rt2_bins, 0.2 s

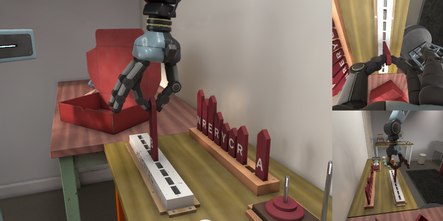R 500 333 188, -8 -9 -99, -63 -77 12, 5, tips 0 -15 175, 30 95 176, 0 13 178, -30 95 176. Base. Camera 933 -273 385, -52 80 -28, 84 54 -3

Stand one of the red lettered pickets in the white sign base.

0 128 128 125 128 128 128 255 128 128 128 128 128 128 128 128 128 128 128 128 128 128 128
